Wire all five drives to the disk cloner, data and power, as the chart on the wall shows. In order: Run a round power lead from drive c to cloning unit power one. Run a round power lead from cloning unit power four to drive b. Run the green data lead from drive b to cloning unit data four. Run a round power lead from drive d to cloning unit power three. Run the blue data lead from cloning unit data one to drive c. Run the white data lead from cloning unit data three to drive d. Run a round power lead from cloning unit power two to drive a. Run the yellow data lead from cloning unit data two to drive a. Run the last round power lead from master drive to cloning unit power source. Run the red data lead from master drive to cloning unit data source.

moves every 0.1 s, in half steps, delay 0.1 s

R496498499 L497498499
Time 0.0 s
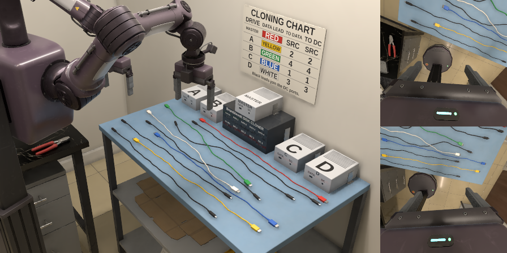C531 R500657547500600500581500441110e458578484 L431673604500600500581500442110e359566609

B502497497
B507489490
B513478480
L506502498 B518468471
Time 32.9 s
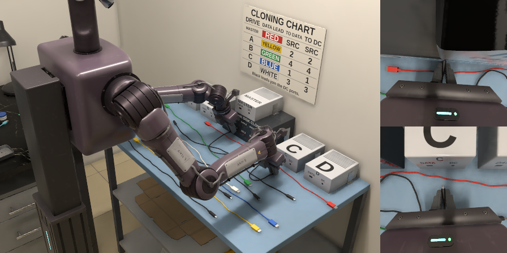C531 R576747577531591528568500426010e503694495 L542741642533591525560500420009e434686614

R499476498
R506470500499504498500
R515468501499506498500
R523476500500508500500
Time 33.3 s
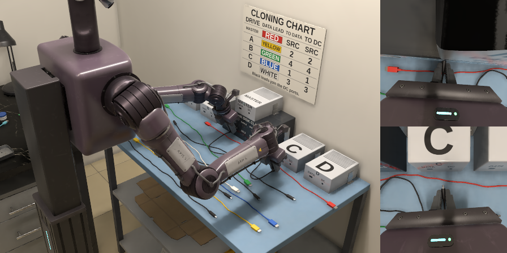C531 R577743577532591528566500425010e503694496 L542741642533591525560500420009e434686614

R530488500500510500500
R526500501500508500500
R519504500502506499500
R508504499
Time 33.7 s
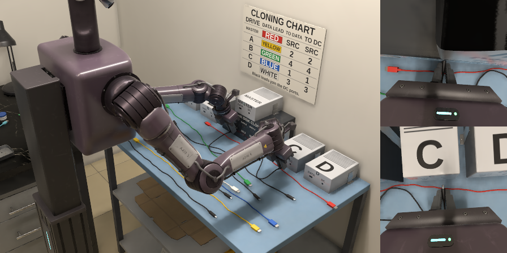C531 R584741577533591526562500421010e506691499 L542741642533591525560500420009e434686614

R502498499499502498500
R497496499
hold
hold
hold
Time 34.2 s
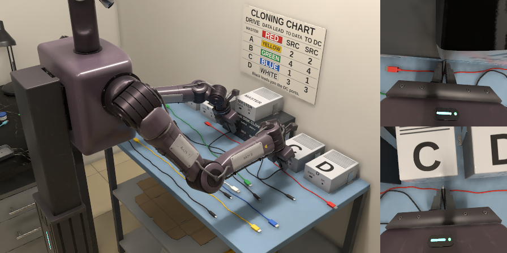C531 R585742577534591525561499420010e507691499 L542741642533591525561500420009e434686614

R503498503
R509498507
R510496511
R510496511
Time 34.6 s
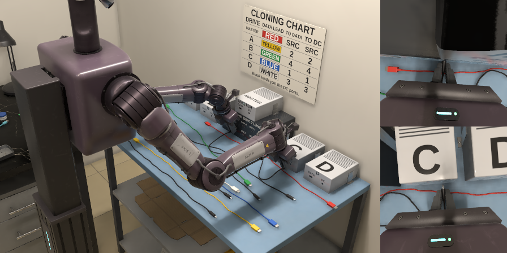C531 R587742578534591525560500420010e508690500 L542741642533591525561500420009e434686614

R510496511
R512496511502500499500
R515496512
R517496513 L495498498500500500500
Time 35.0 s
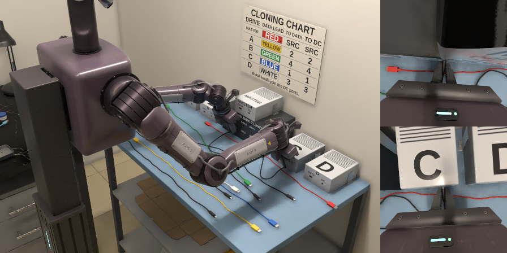C531 R588742580533591525561500421010e510688503 L542741642534591526561500420009e435686614

hold
hold
R508496506
R503496501
R497496497503502497511 L495498498
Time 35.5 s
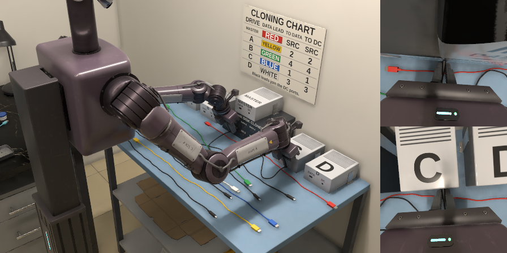C531 R589742581532591524561500421010e511687505 L542741642534590526561500420009e434686614

hold
R496496499501500497500
hold
L496498499
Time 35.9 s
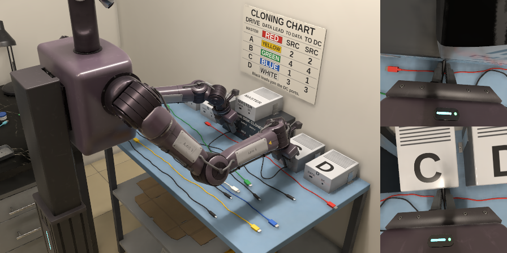C531 R589742581533591525560500420014e510688503 L542741642534591526561500420009e434686614

hold
R497496497 L496498499500500500512
R494486496
R489474493 L495496498
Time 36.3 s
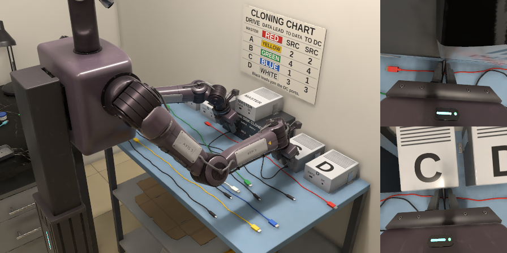C531 R589742581534591525561500420021e510688503 L542741642534591526561500420009e434686614

R481462488500506500500 L492486496
R474454480500514500500 L487470492
R469454471500526500500 L481446488500498500500
R465464466500538500500 L472430487500496500500
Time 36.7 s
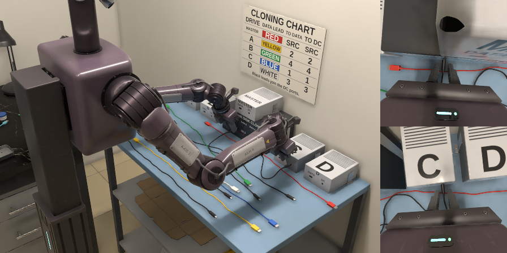C531 R586734578535591524556500417021e507691502 L541738641534591526561500420021e433687614

R461478463502546499500 L456428494500488500500
R461488461503552497500 L437436503500478500500
R460492459506556494500 L417456517501464497500
R460492459509556490500 L402478528502452495500
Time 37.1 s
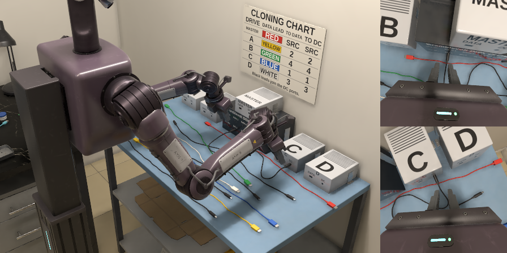C531 R578729570542590512526501403021e499696497 L531724640532590529568500426021e428692610

R460492459511554490500 L392492536505446490500
R462494458514554491500 L387498540507442485500
R462500458514554493500 L385502541507440483500
R462506458515554495500 L387506540505442483500
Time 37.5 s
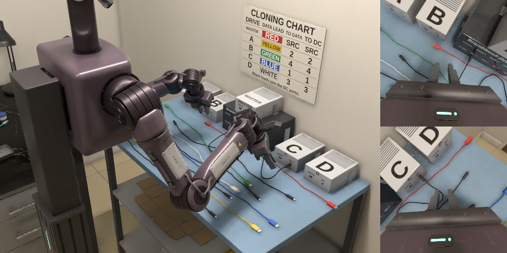C531 R570728560551586500484510402021e496697485 L509721647525587543591495458021e409697614

R464514458517554494500 L389512541504442482500
R466518459518554496500 L391520540502442480500
R468520458513554502500 L391528540499444479500
R466520459511552507500 L394532542499444479500
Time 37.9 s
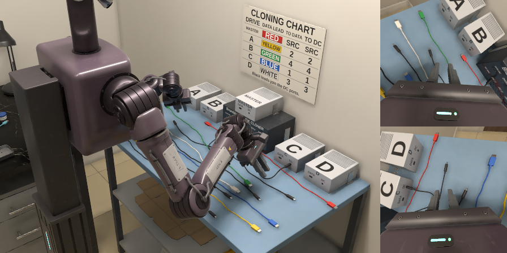C531 R562730551552585489447523418021e496695475 L485723656515583554598482500021e387695621

R468518463506548511500e477514512 L394534544493444486500
R474514469502540512500 L396534543487446492500
R481512477501528510500 L407532537485450499500
R488508485500518506500 L421528530485456505500e508520463
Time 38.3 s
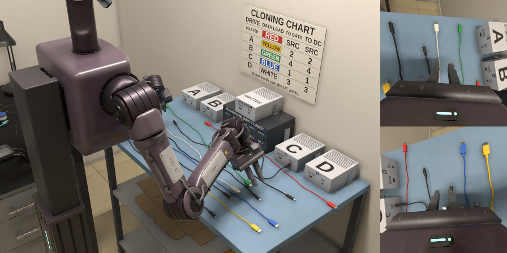C531 R556734544540589477420522444021e492697476 L461731666502585553587472542021e373694616

L443520520487470507500e514516474
R499498498500502500500 L464512513491482505500
L482504504497490503500
hold
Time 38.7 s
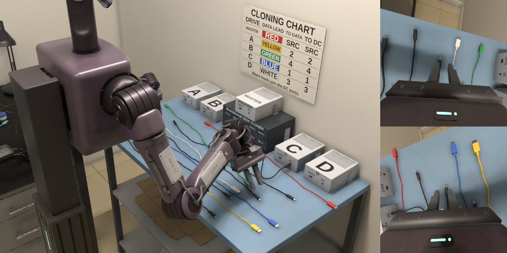C531 R554736542536590474415520451021e491698477 L449736672487589543574480564021e374697610

R499500498500500500500 L497498499500500500500
hold
R497498499 L499498498
hold
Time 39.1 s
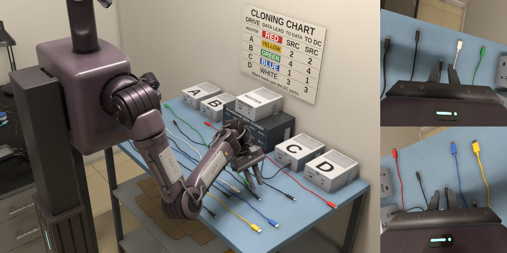C531 R554736542536590474415520451021e491698477 L448736672486589543573480565021e374697610

hold
R501500497
hold
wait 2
R499510498498500505500 L499510498496500506500
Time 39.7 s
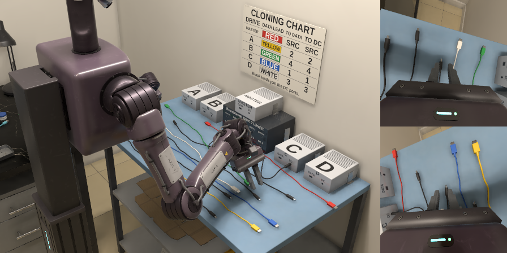C531 R554736542535590474415519451021e491698477 L448736672486589543573480565021e374697610

R499522498493500511500 L499522498491500512500
R500534500488500515500 L501532497488500515500
R500540500485498518500 L501540497487500517500
R499534498488498515500 L499534498488500515500
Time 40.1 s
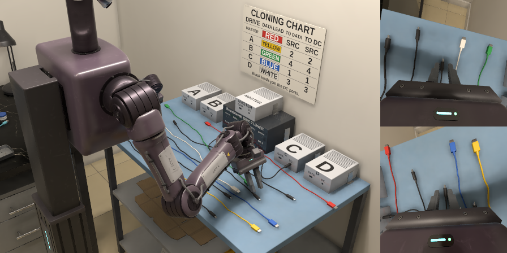C531 R555740542529591469414511450021e491699481 L448740672480590537575489566021e378698611

R497522499493500511500 L497522497493500509500
R497514497496500506500 L497514497496500506500
R497508497 L497508497
R499504498 L499504498
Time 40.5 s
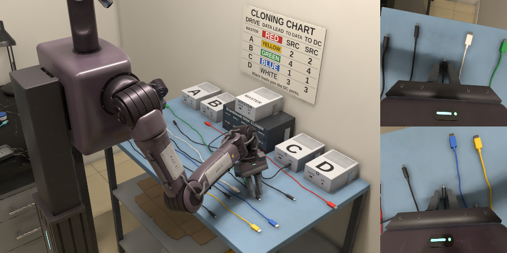C531 R555746542521591463414500450021e492699486 L448746671472591532575500566021e383698612

hold
hold
R497498499500500500479 L497498499502500499479
R497498499
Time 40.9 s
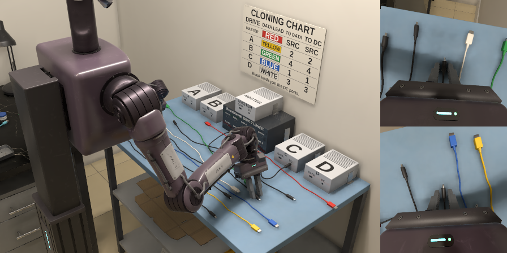C531 R555747542521591463414500449021e492699486 L448747671472591531575501566021e383698612

hold
L499498498
hold
hold
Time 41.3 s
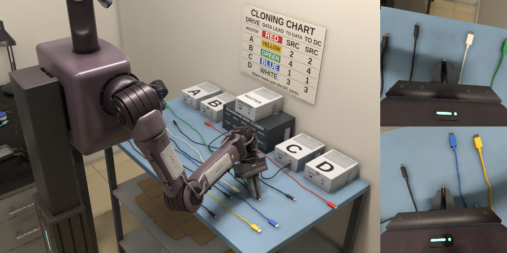C531 R555747542521591463414500449009e492699486 L448747671472590532575500566010e383698612

hold
hold
R498490501503498497500 L501490496501502497500
R496478506504494494500 L504478494502506495500
R492466513508488487500 L511466490509512488500
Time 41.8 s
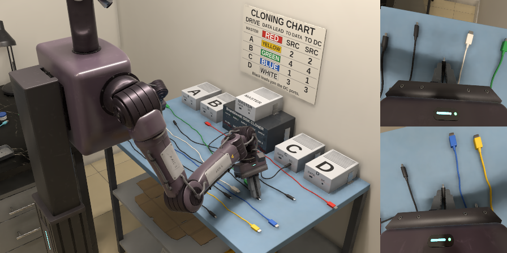C531 R555746542522591464414501449009e492699486 L448746671473591532575499566009e382698612

R490454525514480480500 L523460488514520485500
R491450541515468476500 L540462486516532486500
R495452557510458475500 L556468491516542490500
R499458570503450480500 L570482494511548496500
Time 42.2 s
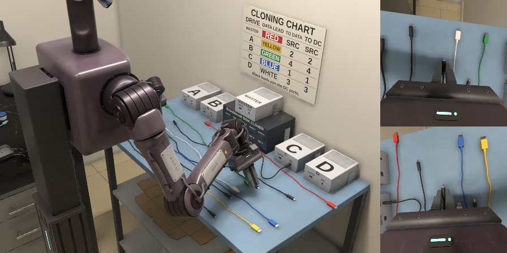C531 R553737548539589477424517437009e493697479 L454739669487589544584486552009e376697612

R502464578495444487500 L580490497509554501500
R503468582488442496500 L582494499505556507500
R501470582484444502500 L582492499502556512500
R501472580482444504500 L580490497502558512500
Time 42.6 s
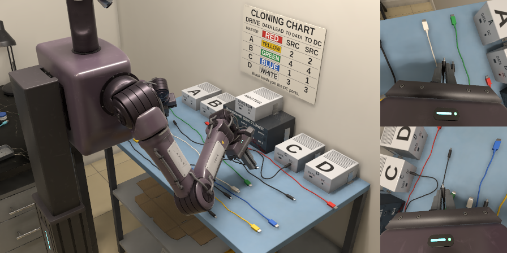C531 R553729565554584494458521412009e500694481 L470736668505586551598485515009e380696616

R505476581483444506500 L578488498500558511500
R506482583484442510500 L580488499498556511500
R506486583486442509500 L580486499496556512500
R507486580489444510500 L578486500494556513500
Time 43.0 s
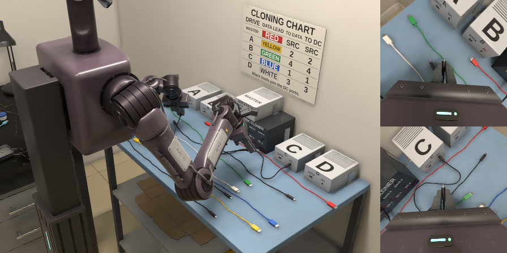C531 R555724583550586505499507400009e499696497 L489734668518587545596495472009e394698616

R509488580489446510500 L578490500493554511500
R506498572492448507500 L570500501496550508500e572478517
R507514561497456503500e522474543 L558514503499546503500
R508536542501466502500 L540528505500536500500
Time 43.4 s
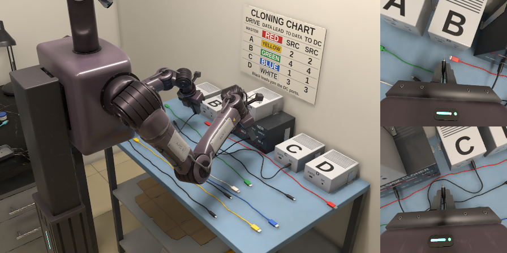C531 R557723601539591517540500408009e499693514 L506733669527591533577500436009e411696616

R509552526502474499500 L527536505499524498500
R509562514502482499500 L515530505499514498500
R510560503502490499500 L506520504500508500500
R506546500502494499500 L499510503
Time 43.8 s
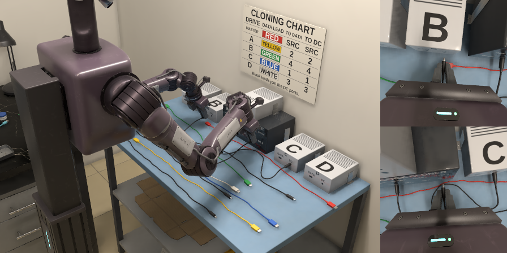C531 R559734609534591524558500419009e504689515 L513740670533591526562500421009e415693620

R504528499 L498502501
R501510497
R499502496500500500500
hold
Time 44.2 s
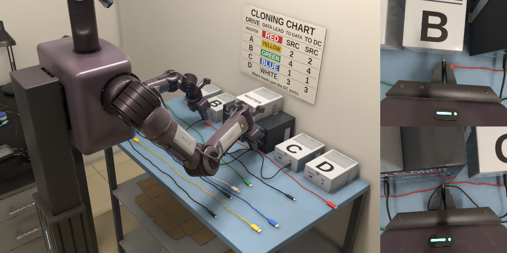C531 R560741609534591526560500420009e505689514 L513742671533591525561500421009e415692620

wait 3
L499498496
L500498494
hold
hold
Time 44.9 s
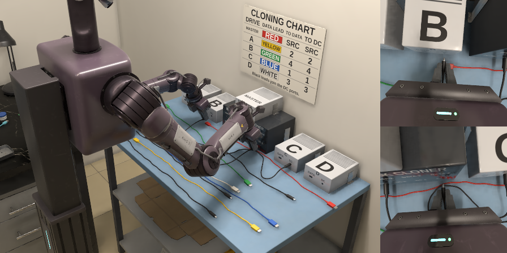C531 R560741609534591526560500420009e505689514 L513742670533591525561500421009e415692620

hold
R506496504 L504496505
R512496509 L510496509
R513496512 L514496510
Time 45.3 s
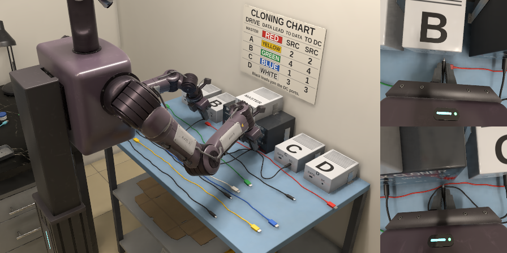C531 R561741610534591526560500420009e505689515 L514741671533591525561500421009e416692621

R514498510 L513498508
R513498508 L512498511
R515498512 L515498512501500497500
R517498513 L517498513
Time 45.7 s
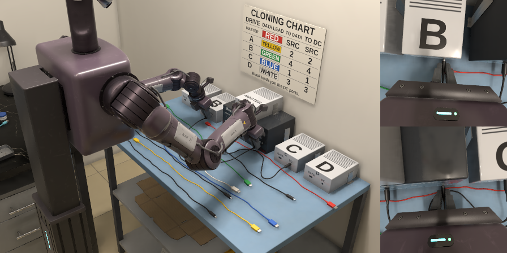C531 R563741612533591525560500420009e507686518 L516742673532591525561500420009e419690622

R520498514 L520498514
R520498514 L520498514
hold
hold
